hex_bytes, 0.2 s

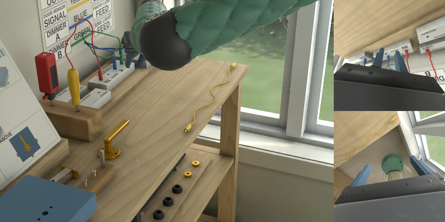R 279 454 1655, 0 100 0, 66 0 75, 110. L -114 689 1589, -31 88 37, -90 -14 -40, 30. Camera 795, -1 48 88, 100 2 0

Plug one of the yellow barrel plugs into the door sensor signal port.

8098028058008007FF000A0578A71D801A0699FBB1
